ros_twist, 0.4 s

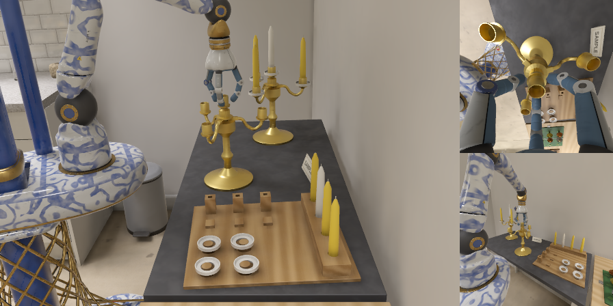R 470 -45 269, 1 1 -100, 51 -86 0, 43, tips 0 -30 146, 25 15 146, -25 15 146. Base. Camera 74 -1270 653, 29 87 -40, 94 -34 -6

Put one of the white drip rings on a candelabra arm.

twist: {linear: {x: -0.002, y: -0.013, z: 0.107}, angular: {x: -0.02, y: -0.02, z: -0.02}}
gripper: {position: 0.066}
thumb: {thumb_x: 0.000, thumb_y: -0.029, thumb_z: 0.000}
index: {index_x: 0.023, index_y: 0.015, index_z: 0.000}
middle: {middle_x: -0.027, middle_y: 0.013, middle_z: 0.000}
cmd_vel: {linear: {x: 0.000, y: 0.000}, angular: {z: 0.000}}
